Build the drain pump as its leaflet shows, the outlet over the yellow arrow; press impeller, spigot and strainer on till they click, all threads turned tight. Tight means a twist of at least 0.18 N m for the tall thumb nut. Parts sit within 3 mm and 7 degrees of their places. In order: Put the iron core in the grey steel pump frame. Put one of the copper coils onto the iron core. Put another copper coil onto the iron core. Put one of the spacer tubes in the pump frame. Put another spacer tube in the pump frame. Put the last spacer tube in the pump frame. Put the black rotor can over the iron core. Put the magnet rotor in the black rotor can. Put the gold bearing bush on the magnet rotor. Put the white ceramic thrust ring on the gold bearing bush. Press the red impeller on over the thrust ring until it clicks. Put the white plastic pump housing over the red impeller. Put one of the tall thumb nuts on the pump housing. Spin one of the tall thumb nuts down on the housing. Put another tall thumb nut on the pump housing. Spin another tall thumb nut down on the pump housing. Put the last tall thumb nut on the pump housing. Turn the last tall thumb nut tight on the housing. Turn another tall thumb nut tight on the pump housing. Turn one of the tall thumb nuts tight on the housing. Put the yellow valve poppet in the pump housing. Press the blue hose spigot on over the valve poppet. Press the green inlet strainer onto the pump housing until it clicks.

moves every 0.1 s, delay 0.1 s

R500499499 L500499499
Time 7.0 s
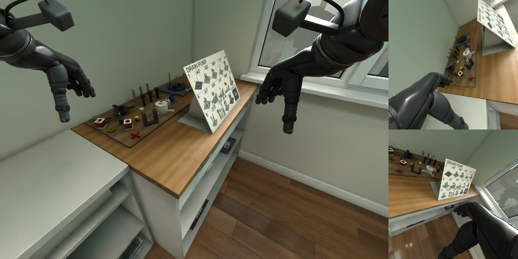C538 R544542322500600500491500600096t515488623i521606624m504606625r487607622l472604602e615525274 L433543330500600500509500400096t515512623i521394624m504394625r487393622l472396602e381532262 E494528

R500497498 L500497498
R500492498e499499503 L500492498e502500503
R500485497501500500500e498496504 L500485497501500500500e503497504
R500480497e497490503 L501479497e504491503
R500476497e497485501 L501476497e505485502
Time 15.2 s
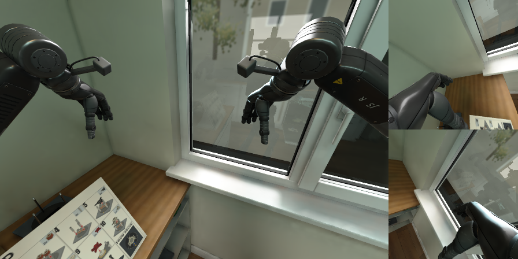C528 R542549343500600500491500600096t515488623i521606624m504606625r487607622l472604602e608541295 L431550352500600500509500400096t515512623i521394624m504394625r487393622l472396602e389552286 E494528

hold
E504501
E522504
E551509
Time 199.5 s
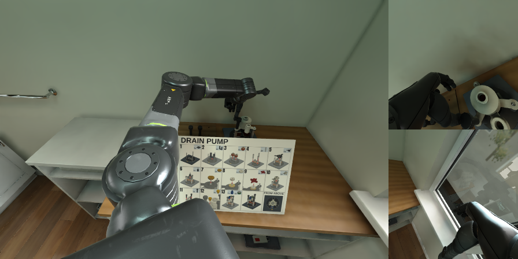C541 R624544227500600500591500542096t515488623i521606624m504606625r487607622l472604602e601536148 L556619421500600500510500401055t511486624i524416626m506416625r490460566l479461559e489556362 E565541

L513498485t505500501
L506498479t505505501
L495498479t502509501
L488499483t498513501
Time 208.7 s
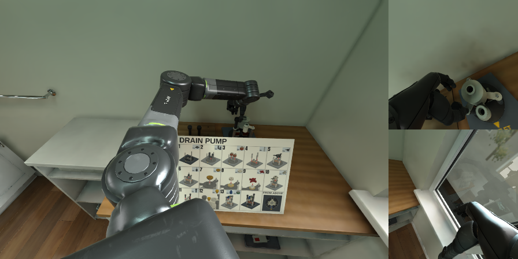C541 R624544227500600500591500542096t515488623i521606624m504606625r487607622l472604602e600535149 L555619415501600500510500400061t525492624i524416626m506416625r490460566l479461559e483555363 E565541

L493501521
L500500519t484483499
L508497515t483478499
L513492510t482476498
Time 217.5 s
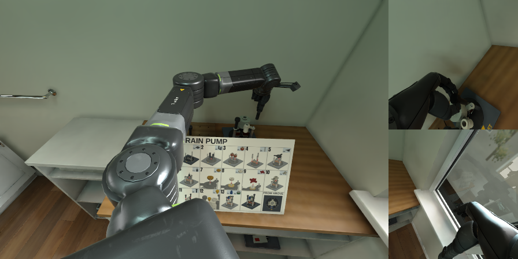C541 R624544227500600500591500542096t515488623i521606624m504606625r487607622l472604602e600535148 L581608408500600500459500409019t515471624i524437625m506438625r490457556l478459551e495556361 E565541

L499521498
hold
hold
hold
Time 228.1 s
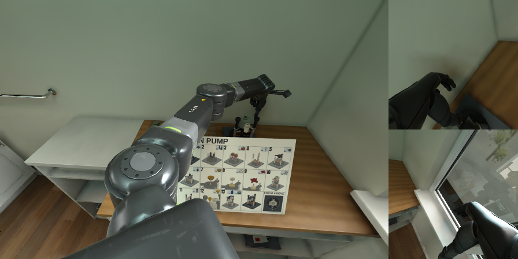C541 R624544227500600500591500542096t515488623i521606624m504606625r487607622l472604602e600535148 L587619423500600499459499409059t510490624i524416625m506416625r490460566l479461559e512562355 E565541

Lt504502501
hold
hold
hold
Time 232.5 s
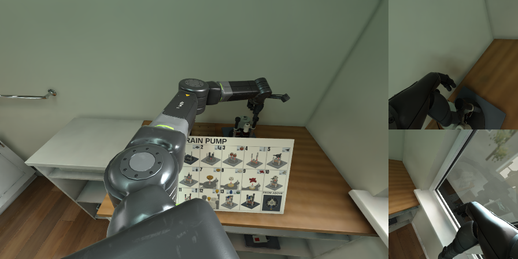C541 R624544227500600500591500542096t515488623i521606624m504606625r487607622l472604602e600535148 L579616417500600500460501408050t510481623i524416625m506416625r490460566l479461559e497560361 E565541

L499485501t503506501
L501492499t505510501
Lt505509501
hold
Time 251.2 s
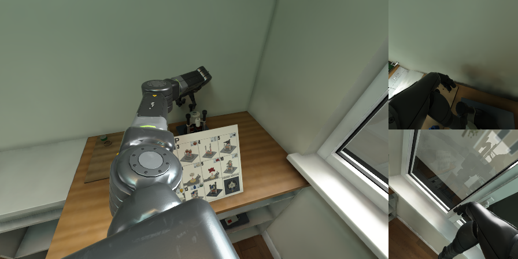C541 R624544227500600500591500542096t515488623i521606624m504606625r487607622l472604602e600535148 L486619441500600500590500456073t523504622i524416626m506415625r490460566l479461560e469561361 E565541

L486498512t495489502
L491498515t495484502
L497499516t496478501
L501500513t500478501
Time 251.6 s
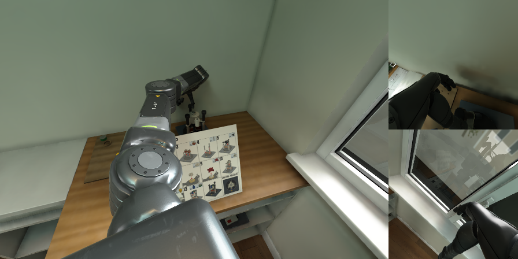C541 R624544227500600500591500542096t515488623i521606624m504606625r487607622l472604602e600535149 L486619446501600500590499456076t515507623i524416626m506415625r490460566l479461560e476563363 E565541

L503501506t500478501
L506501496t495481500
L506499486
L501498481t493490499
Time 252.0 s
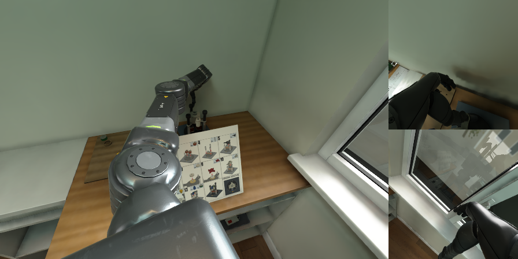C541 R624543227500600500591500542096t515488623i521606624m504606625r487607622l472604602e601535147 L490619445501600500590499457058t522488624i524416626m506415625r490460566l479461560e479563361 E565541

L493498480t490494499
L485498484t486498500
L478498492t484499500
L473498502t483493500
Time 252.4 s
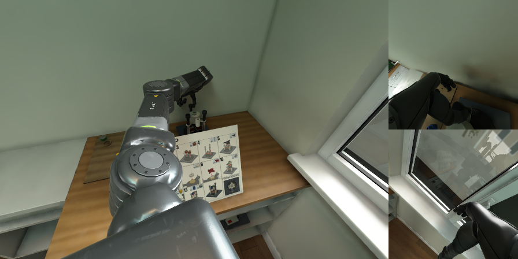C541 R624544226500600500591500542096t515488623i521606624m504606625r487607622l472604602e600535147 L489619441501600501590499457065t525495624i524416626m506415625r490460566l479461560e470562361 E565541

L474499514t483485499
L478499520t493482499
L493501513t500493500
Lt507504501
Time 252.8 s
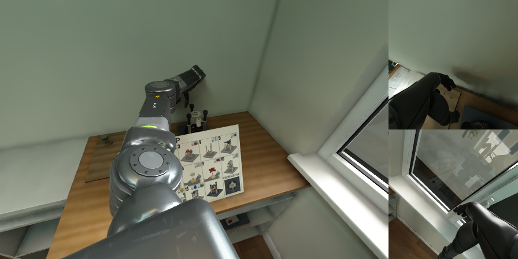C541 R624543227500600500591500542096t515488623i521606624m504606625r487607622l472604602e602535148 L481619446501600500590499457053t505483623i524416626m506415625r490460566l479461560e475563362 E565541

L502498499t509507501
hold
Lt503503500
hold
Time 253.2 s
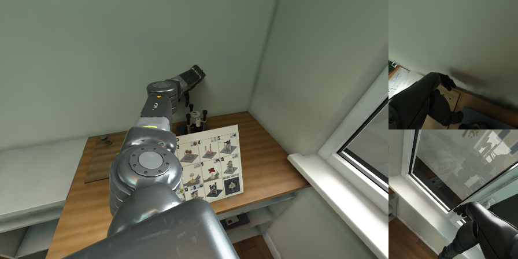C541 R624544227500600500591500542096t515488623i521606624m504606625r487607622l472604602e601535148 L481619447500600500590500457059t514490624i524416626m506415625r490460566l479461560e474563362 E565541

Lt501501500
hold
hold
L500498498
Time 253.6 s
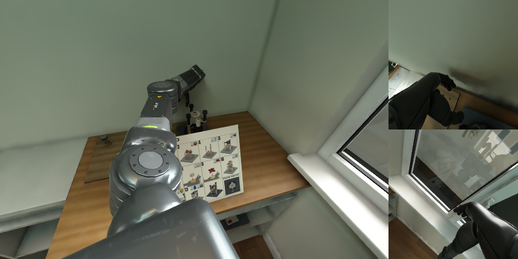C541 R624544227500600500591500542096t515488623i521606624m504606625r487607622l472604602e601535148 L481619447500600500590500457060t515490624i524416626m506415625r490460566l479461560e475563361 E565541

L499498498
hold
hold
L510498501
L521497502
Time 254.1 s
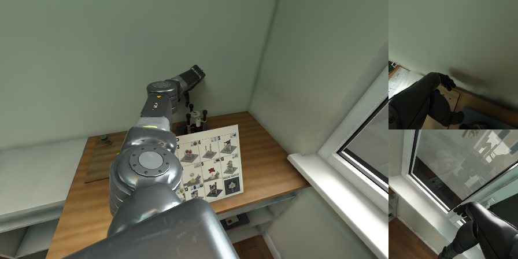C541 R624544227500600500591500542096t515488623i521606624m504606625r487607622l472604602e601535148 L481619447500600500590500457060t515490624i524416626m506415625r490460566l479461560e474563362 E565541

L526497498
L523498493
L518499486t499509501
L512499481t496515501
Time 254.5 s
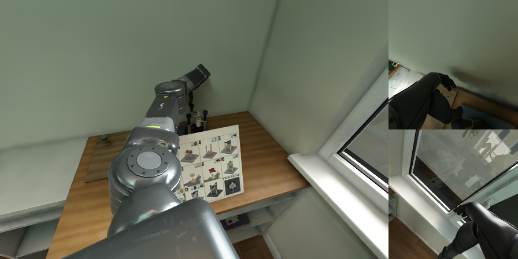C541 R624543226500600500591500542096t515488623i521606624m504606625r487607622l472604602e601535147 L489619446500600500591500458048t521479624i524416626m506415625r490460566l479461560e480563361 E565541

L499499479t491517500
L487499483t488513499
L479498493t489505499
L479499503t493499499
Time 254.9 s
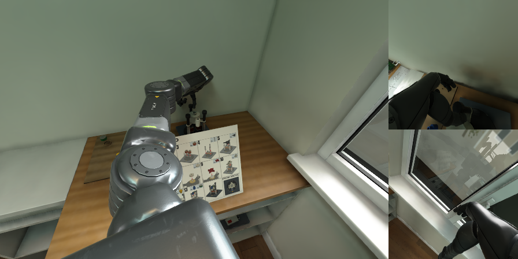C541 R624544226500600500591500542096t515488623i521606624m504606625r487607622l472604602e600535148 L488619441500600500590500457068t514499624i524416626m506415625r490460566l479461560e469562361 E565541

L486499512t497497500
L495500516t501494500
L506499514t504494501
L513499511t510493501
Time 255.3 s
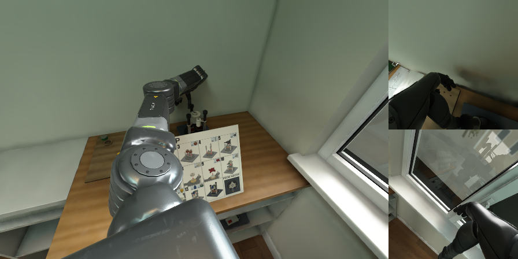C541 R624543227500600500591500542096t515488623i521606624m504606625r487607622l472604602e601535148 L483619445500600500590500457065t504495623i524416626m506415625r490460566l479461560e476563362 E565541

L520499503t512497501
L523500495t513502501
L520500487t511509501
L514501482t507516502
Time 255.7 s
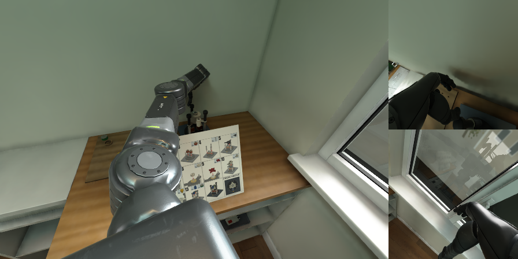C541 R624543227500600500591500542096t515488623i521606624m504606625r487607622l472604602e601535148 L488618446500600500590500457045t517476623i524416626m506415625r490460566l479461560e480563362 E565541

L504502480t500522502
L494502482t494524501
L484500490t487518499
L480498500t486507499
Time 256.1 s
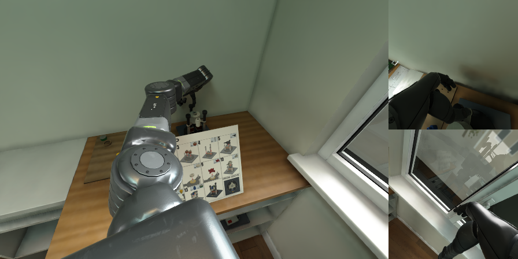C541 R624544226500600500591500542096t515488623i521606624m504606625r487607622l472604602e600536147 L488619441500600500591500457068t528499624i524416626m506415625r490460566l479461560e470563361 E565541

L483498509t487498500
L488498515t489491500
L495498516t492485501
L500498514t498481501
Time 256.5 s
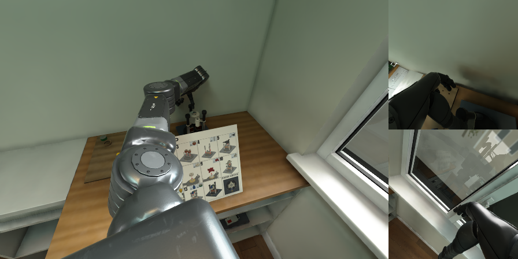C541 R624544227500600500591500542096t515488623i521606624m504606625r487607622l472604602e600535149 L486619444501600499590499456079t512510623i524416626m506415625r490460566l479461560e473563362 E565541

L504498507t504478501
L505498499t507476500e506496501
L503499490t505477499
L498499484t502480498
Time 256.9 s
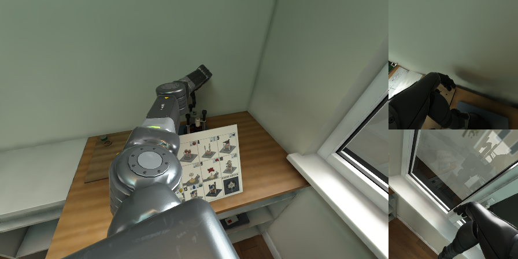C541 R624544227500600500591500542096t515488623i521606624m504606625r487607622l472604602e600535148 L490619446501600500590500457068t513498624i524416626m506415625r490460566l479461560e481563362 E565541

L490498482
L483498485t495486499
L477498493t491487500
L474498501t489485500
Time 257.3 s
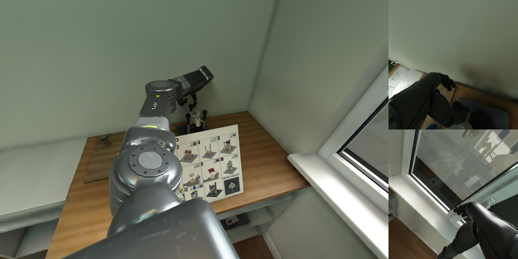C541 R624544227500600500591500542096t515488623i521606624m504606625r487607622l472604602e600535148 L489619441501600500590499457063t523493623i524416626m506415625r490460566l479461560e470562361 E565541

L476499511t489482499
L483499517t497478499
L501501516t503490500
L513500511t504508501
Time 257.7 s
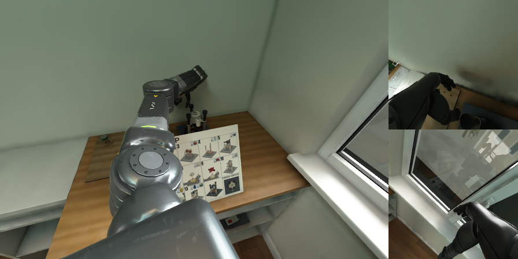C541 R624543227500600500591500542096t515488623i521606624m504606625r487607622l472604602e601535148 L483619446501600500590499457047t510478623i524416626m506415625r490460566l479461560e477563362 E565541

L519498502t504513502
L519497493t504512501
L515498485t502512501
L509499480t497517500
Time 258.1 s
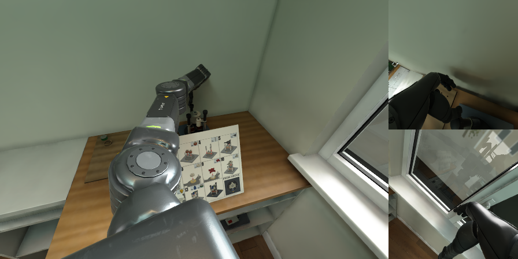C541 R624543226500600500591500542096t515488623i521606624m504606625r487607622l472604602e601535147 L489619446500600500591500458048t521478624i524416626m506415625r490460566l479461560e480563361 E565541

L497499480t491518500
L487498484t489513499
L480498493t489505499
L479498503t493499499
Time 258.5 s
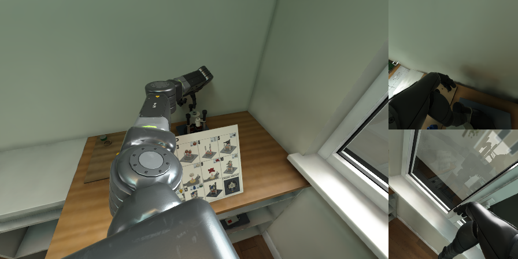C541 R624544226500600500591500542096t515488623i521606624m504606625r487607622l472604602e600535148 L488619441500600500590500457069t515500624i524416626m506415625r490460566l479461560e470562361 E565541

L481495513t497495500
L485490519t501493500
L492483514t505493501
L498480505t505495501
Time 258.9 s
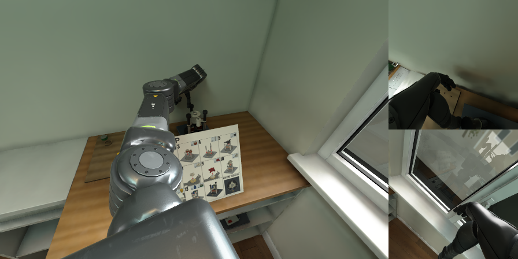C541 R624543227500600500591500542096t515488623i521606624m504606625r487607622l472604602e601535148 L482617446500600500590500457066t508496623i524416626m506415625r490460566l479461560e473562362 E565541

L499484498t504497501
L499491497
Lt502499500
hold
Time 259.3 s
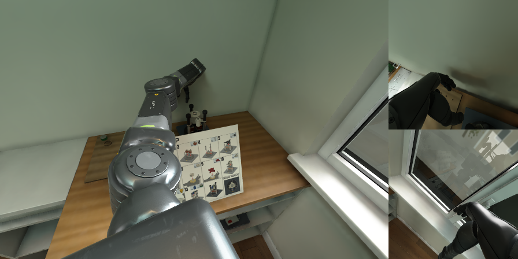C541 R624543227500600500591500542096t515488623i521606624m504606625r487607622l472604602e601535148 L481612447500600500590500457061t514491625i524416626m506415625r490460566l479461560e474560362 E565541

hold
L513495493t500496500i500504500m501505500
L526491487t500495500i500510500
L535488482m500505500
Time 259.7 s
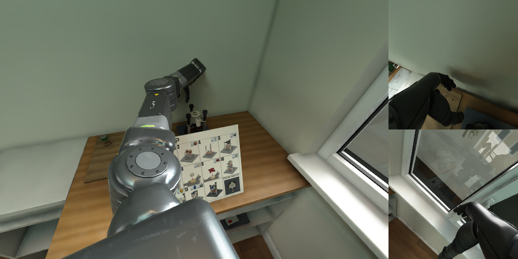C541 R624543227500600500591500542096t515488623i521606624m504606625r487607622l472604602e601535148 L484611445500600500590500457057t515489624i524418626m506418626r490460566l479461560e474560362 E565541

L535490481t500496500i500505500m500505500
L526501486t500496500i500502500m500505500
L513511492t500496500
L504512497t500499500m500501500
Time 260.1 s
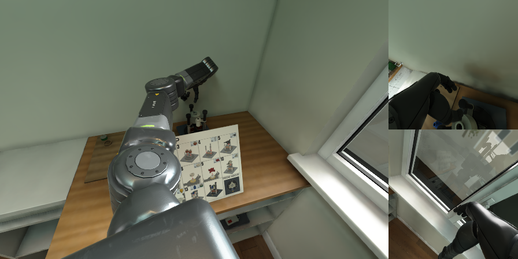C541 R624543227500600500591500542096t515488623i521606624m504606625r487607622l472604602e601535148 L495609440500600501590500457046t515485624i524425626m506423625r490460566l479461560e475560362 E565541

Lt500495499i500503499m500503499r500500499l500500499
Lt500498500i500500499m500501500r500500501l501500500
L499498498i500499500r500500501
Lm500499500r500500501
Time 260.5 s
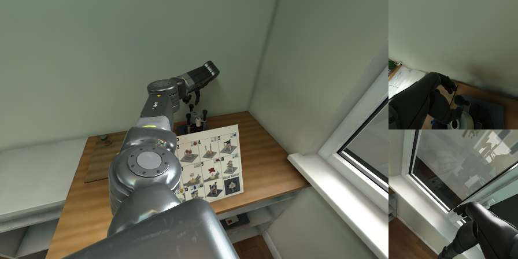C541 R624543227500600500591500542096t515488623i521606624m504606625r487607622l472604602e601535148 L496613439500600500590500457039t515481624i524427625m506426625r490460566l479461560e475561362 E565541

L499502498
L499508499e502499501
L499513499
L500513499
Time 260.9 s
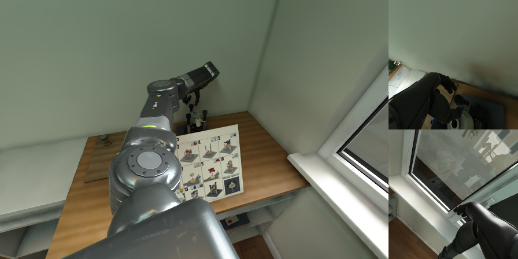C541 R624543227500600500591500542096t515488623i521606624m504606625r487607622l472604602e601535148 L496614439500600500590500457041t515481624i524425626m507425625r490460566l479461560e475562362 E565541

L500509498
L500504498
hold
hold
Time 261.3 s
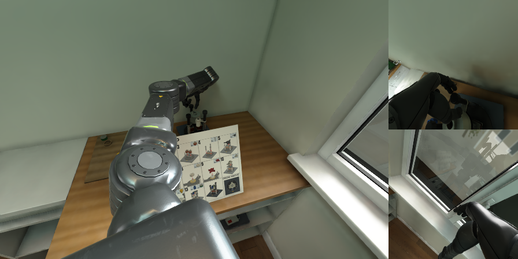C541 R624544227500600500591500542096t515488623i521606624m504606625r487607622l472604602e601535148 L496619439500600500590500457041t515481624i524425626m507425625r490460566l479461560e476563362 E565541

hold
L499498499
hold
L499497499
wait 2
